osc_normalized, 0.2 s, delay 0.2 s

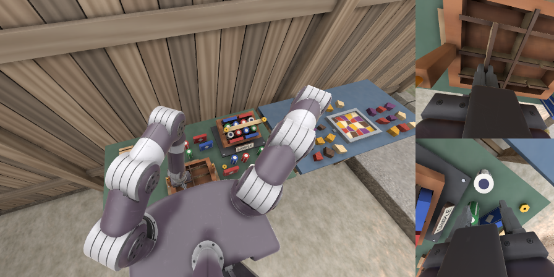R 312 -541 100, 0 0 -100, -72 -69 0, 57. L 257 36 61, 0 0 -100, 0 -100 0, 5. Base. Camera 7 -24 906, 50 -16 -85, -31 -95 0

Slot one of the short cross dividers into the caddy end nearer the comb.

[0.000, 0.000, 0.000, 0.000, 0.000, 0.000, -0.22, -0.001, -0.004, -0.005, 0.000, 0.000, 0.000, 1.00, 0.000, 0.000, 0.000]
